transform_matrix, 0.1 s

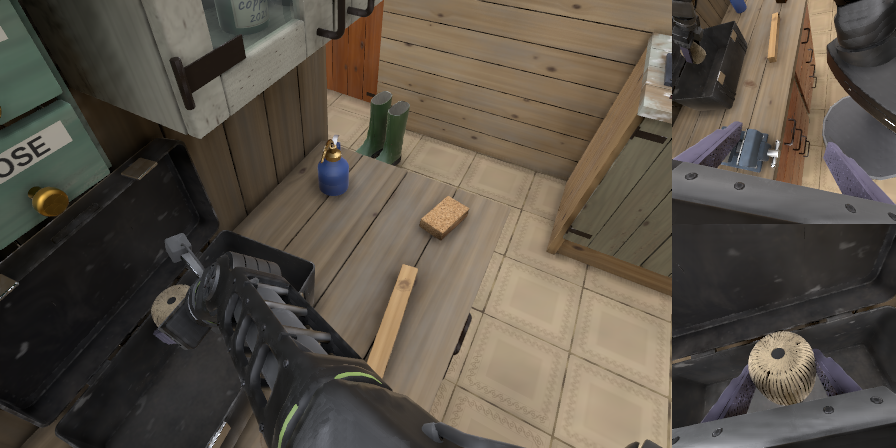R 513 -602 151, 47 -44 -77, -67 -74 0, 71. L 396 9 299, -13 -61 -78, -63 66 -41, 110. Camera 348 -251 707, -16 -64 -76, -97 25 -1
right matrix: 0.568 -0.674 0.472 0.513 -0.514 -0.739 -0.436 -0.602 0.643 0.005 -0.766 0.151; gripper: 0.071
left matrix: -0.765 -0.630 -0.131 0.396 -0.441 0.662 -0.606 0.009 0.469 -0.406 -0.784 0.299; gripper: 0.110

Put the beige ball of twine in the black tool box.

right matrix: 0.566 -0.673 0.477 0.528 -0.512 -0.740 -0.436 -0.604 0.646 0.002 -0.763 0.107; gripper: 0.061
left matrix: -0.766 -0.630 -0.131 0.396 -0.441 0.662 -0.606 0.009 0.469 -0.406 -0.784 0.299
